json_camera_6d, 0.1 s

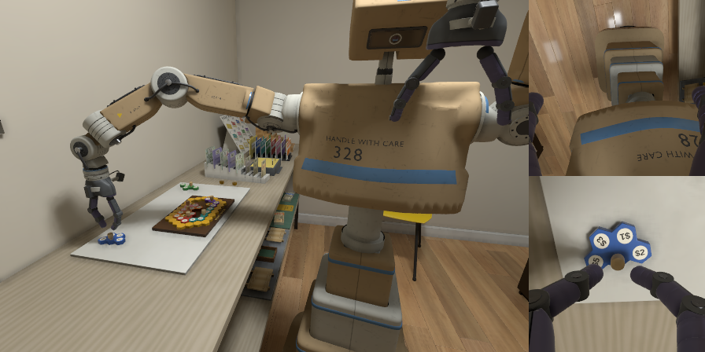R -463 143 771, 1 95 33, 95 10 -29, 23, tips 0 -20 146, 0 20 146. L 292 -98 415, 1 95 33, -94 -11 33, 126, tips 0 75 146, 0 -74 147. Base. Camera 455, 0 -95 -33
{"right": {"position": [-0.463, 0.143, 0.771], "rotation": [0.310, -0.313, 0.898, 0.951, 0.096, -0.295], "gripper": 0.023, "thumb": [0.000, -0.020, 0.146], "index": [0.000, 0.020, 0.146]}, "left": {"position": [0.292, -0.098, 0.415], "rotation": [-0.348, 0.308, -0.886, -0.937, -0.108, 0.331], "gripper": 0.126, "thumb": [0.000, 0.075, 0.146], "index": [0.000, -0.074, 0.147]}, "base": [0.000, 0.000, 0.000]}

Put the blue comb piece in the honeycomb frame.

{"right": {"position": [-0.463, 0.150, 0.772], "rotation": [0.310, -0.312, 0.898, 0.951, 0.097, -0.294], "gripper": 0.023, "thumb": [0.000, -0.020, 0.146], "index": [0.000, 0.019, 0.146]}, "left": {"position": [0.292, -0.098, 0.416], "rotation": [-0.348, 0.307, -0.886, -0.937, -0.109, 0.331], "gripper": 0.126, "thumb": [0.000, 0.075, 0.146], "index": [0.000, -0.074, 0.147]}, "base": [0.000, 0.000, 0.000]}
